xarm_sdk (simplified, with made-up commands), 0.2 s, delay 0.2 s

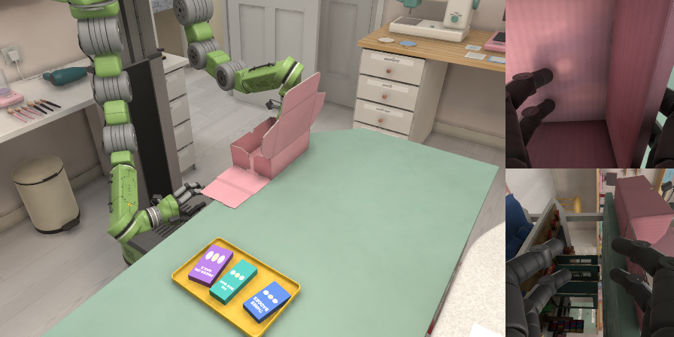R 466 -221 737, 33 94 -6, 2 5 100, 49, tips 18 -35 147, 18 30 146, -18 30 146, -18 -29 146. L 578 97 820, 0 6 -100, 1 100 6, 74, tips 18 45 147, 18 -45 146, -18 -47 146, -18 45 146. Base. Camera 1199 -888 1517, -51 64 -57, 79 61 -3
right.set_servo_cartesian([466.5, -220.9, 736.6, 93.3, -0.1, 160.9])
right.set_gripper_position(329)
right.move_thumb(18.3, -35.0, 146.8)
right.move_index(18.4, 29.8, 146.3)
right.move_middle(-18.4, 29.7, 146.3)
right.move_ring(-18.4, -28.8, 146.5)
left.set_servo_cartesian([578.0, 96.8, 820.2, 176.6, 0.2, 179.4])
left.set_gripper_position(501)
left.move_thumb(18.4, 45.3, 146.8)
left.move_index(18.4, -45.1, 146.4)
left.move_middle(-18.4, -46.5, 146.4)
left.move_ring(-18.4, 44.9, 146.5)
base.move(0.0, 0.0, 0.0)

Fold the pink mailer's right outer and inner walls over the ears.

right.set_servo_cartesian([513.1, -223.5, 731.9, 93.0, -0.1, 163.5])
right.set_gripper_position(338)
right.move_thumb(18.3, -32.9, 146.7)
right.move_index(18.4, 32.9, 147.0)
right.move_middle(-18.4, 32.9, 147.0)
right.move_ring(-18.4, -32.9, 146.5)
left.set_servo_cartesian([576.9, 97.2, 814.0, 175.7, -0.1, 179.5])
left.set_gripper_position(544)
left.move_thumb(18.4, 45.5, 146.8)
left.move_index(18.4, -51.2, 146.8)
left.move_middle(-18.4, -44.5, 147.4)
left.move_ring(-18.4, 45.2, 146.5)
